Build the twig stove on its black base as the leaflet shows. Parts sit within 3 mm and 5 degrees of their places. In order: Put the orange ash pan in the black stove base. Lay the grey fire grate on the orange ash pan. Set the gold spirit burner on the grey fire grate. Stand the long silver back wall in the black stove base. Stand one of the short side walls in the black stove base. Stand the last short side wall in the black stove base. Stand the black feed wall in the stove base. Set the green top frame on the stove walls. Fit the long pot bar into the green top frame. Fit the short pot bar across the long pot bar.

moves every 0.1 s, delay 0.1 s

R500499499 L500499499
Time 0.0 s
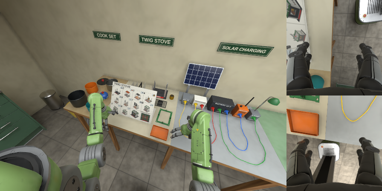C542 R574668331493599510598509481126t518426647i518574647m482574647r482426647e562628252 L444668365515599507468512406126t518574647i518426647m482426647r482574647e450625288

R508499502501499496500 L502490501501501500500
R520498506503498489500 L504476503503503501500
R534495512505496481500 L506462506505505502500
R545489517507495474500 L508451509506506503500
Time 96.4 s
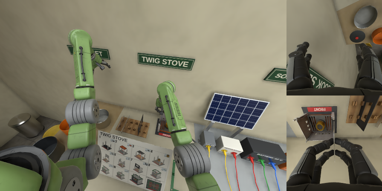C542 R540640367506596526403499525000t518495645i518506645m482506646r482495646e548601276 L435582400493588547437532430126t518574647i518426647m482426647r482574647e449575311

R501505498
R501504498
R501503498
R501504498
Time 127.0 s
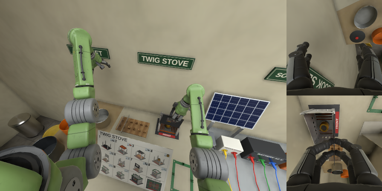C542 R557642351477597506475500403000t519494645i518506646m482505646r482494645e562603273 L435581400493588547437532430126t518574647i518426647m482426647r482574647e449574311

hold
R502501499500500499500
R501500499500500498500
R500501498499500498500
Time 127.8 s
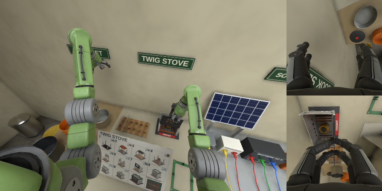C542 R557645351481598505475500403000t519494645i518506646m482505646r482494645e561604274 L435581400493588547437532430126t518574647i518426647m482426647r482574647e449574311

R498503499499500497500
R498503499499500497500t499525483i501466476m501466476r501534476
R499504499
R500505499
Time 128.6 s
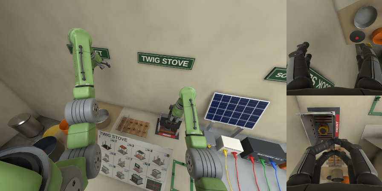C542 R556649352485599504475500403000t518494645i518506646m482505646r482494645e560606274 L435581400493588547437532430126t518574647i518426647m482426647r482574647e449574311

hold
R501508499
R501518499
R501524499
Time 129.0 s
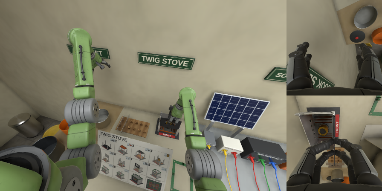C542 R556651352485599504475500403000t518494645i518506646m482505646r482494645e560607274 L435581400493588547437532430126t518574647i518426647m482426647r482574647e449574311

R500524499
R500525498
R501524498
R501523498
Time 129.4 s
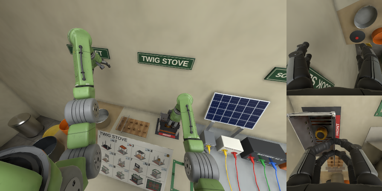C542 R556662352485599504475500403000t518494645i518506646m482505646r482494645e559612273 L435581400493588547437532430126t518574647i518426647m482426647r482574647e449574311

R500520499
R500516499
R501510499
R501504498
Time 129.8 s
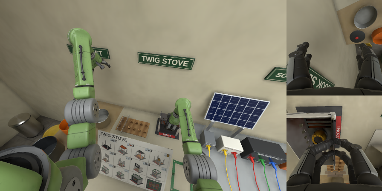C542 R556670352485599504475500403000t518494645i518506646m482505646r482494645e559616272 L435581400493588547437532430126t518574647i518426647m482426647r482574647e449574311

hold
hold
R500500499t500513493i500481490m500481490r500519490
Rt500501500i500499500m500499500r500501500
Rt500499500i500501500m500501500r500499500
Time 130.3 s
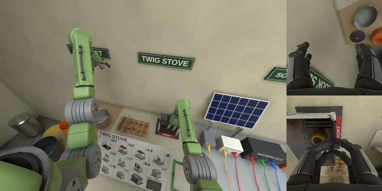C542 R556671352485599504475500403000t518494645i518506646m482505646r482493645e559617272 L435581400493588547437532430126t518574647i518426647m482426647r482574647e449574311

Rt500499500i500501500m500501500r500499500
Rt500498499i500501499m500501499r500499499
Rt500498499i500502499m500502499r500498499
Rt500493500i500508500m500509500r500493500
Rt500493501r500492501
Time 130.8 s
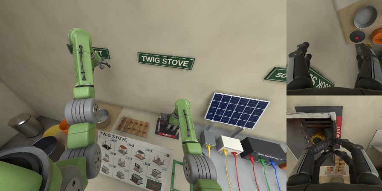C542 R556671352485599504475500403005t518489645i518510645m482510646r482490645e559617272 L435581400493588547437532430126t518574647i518426647m482426647r482574647e449574311

Rt500495501i500506501m500506501r500494501
Rr500498501
hold
hold
R501488499e500490501 L502505491500501501500
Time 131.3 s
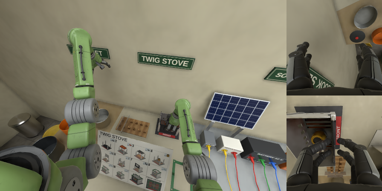C542 R556671352485599504475500403015t518485646i518516646m482516647r482484647e559617272 L435581400493588547437532430126t518574647i518426647m482426647r482574647e449574311

R501476498e500486502 L503512483499502501500
R501465498502500500500 L505518477499503501500
R500461496503500500500 L505521474498503501500
R500459494508501499500 L504518477
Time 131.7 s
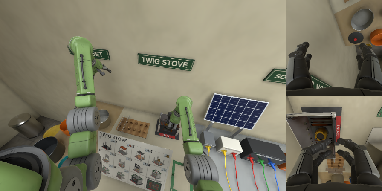C542 R556661352485599507475503403015t518484646i518516646m482516647r482484647e559613271 L436590392493588546434530432126t518574647i518426647m482426647r482574647e450584304

R500462491513502498500 L503513483499502501500
R501470488515502496500 L502507491
R503477488515502495500
R505485489514503493500
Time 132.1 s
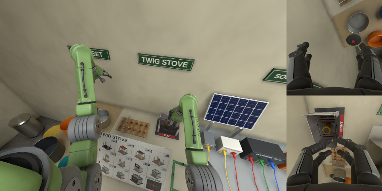C542 R556647349491596527473524407015t518484646i518516646m482516647r482484647e558616260 L437594388493589546432529433126t518574647i518426647m482426647r482574647e451588301

R505491491512503493500
R504496493510502494500 L501499499
R503498494507501496500
R502498496504500498500 L501499498
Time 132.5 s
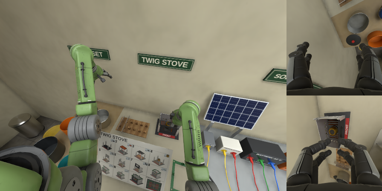C542 R558645346500591541473539412015t518484646i518516646m482516647r482484647e557621251 L437594388493589545432529433126t518574647i518426647m482426647r482574647e451587301

R501499498
R501500499
hold
hold
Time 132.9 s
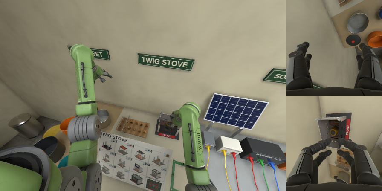C542 R558644346501591542474541413015t518484646i518516646m482516647r482484647e556622250 L437594388493589545432529433126t518574647i518426647m482426647r482574647e451587301

hold
B496500500
B484502500
B468503500
B454505500
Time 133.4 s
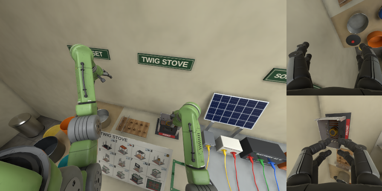C542 R558645345500591542473540412015t518484646i518516646m482516647r482484647e556622248 L437595388493589545432529432126t518574647i518426647m482426647r482574647e450587298

B447505500
B446506500
B453505500
B465503500
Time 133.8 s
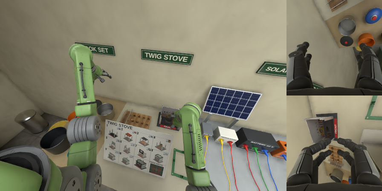C541 R558643346501590543474541413015t518484646i518516646m482516647r482484647e556622250 L437593388493588546432530433126t518574647i518426647m482426647r482574647e450588300

B483501499
B497500495
B503498485
B502496472
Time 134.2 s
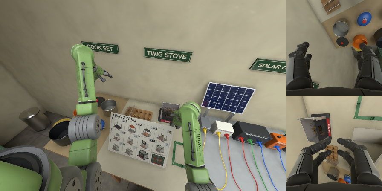C541 R559644348501591542474541413015t518484646i518516646m482515647r482484647e558622254 L438594390493589546432530433126t518574647i518426647m482426647r482574647e452588305

B501494458
B501492447
B500490437
B500489429
